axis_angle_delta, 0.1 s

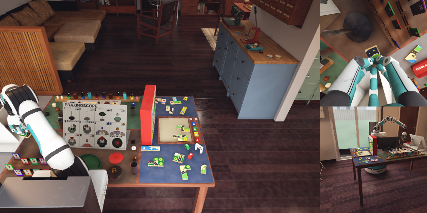R 520 471 946, 1 0 -100, 3 100 0, 6, tips 0 -10 146, 11 -3 147, 7 10 146, -7 9 146, -10 -3 146. Base. Camera -454 -320 1880, 80 -3 -60, -2 -100 2

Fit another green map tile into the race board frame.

position: -3.7 -4.0 1.8; rotation: -0.06 0.23 0.97 1.4; gripper: 0.0; thumb: 0.0 1.2 -0.8; index: -1.9 0.6 -1.3; middle: -1.1 -1.5 -1.2; ring: 1.1 -1.5 -1.1; little: 1.7 0.5 -1.2
base: 0.0 0.0 0.0
